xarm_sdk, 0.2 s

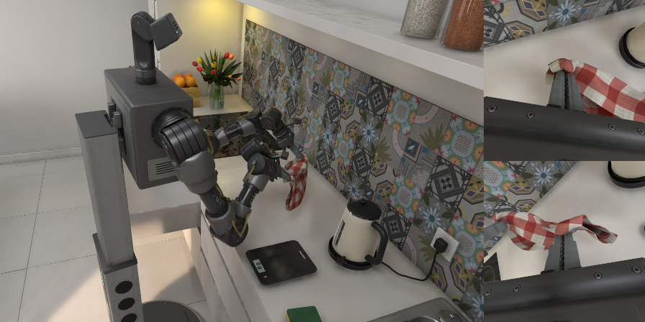R 533 -142 584, 75 -6 -66, -39 -84 -37, 3. L 686 -22 583, 53 -40 -75, -64 -77 -4, 3. Base. Camera -237 -1069 1323, 45 74 -50, 87 -49 6
right.set_servo_cartesian([533.5, -141.8, 584.2, -150.9, -41.0, -45.1])
right.set_gripper_position(26)
left.set_servo_cartesian([685.7, -22.4, 582.6, -176.8, -41.2, -41.7])
left.set_gripper_position(24)
base.move(0.0, 0.0, 0.0)

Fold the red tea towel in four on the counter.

right.set_servo_cartesian([529.9, -142.8, 588.5, -149.4, -41.5, -46.8])
right.set_gripper_position(0)
left.set_servo_cartesian([687.5, -28.8, 587.3, -176.6, -41.7, -43.2])
left.set_gripper_position(2)
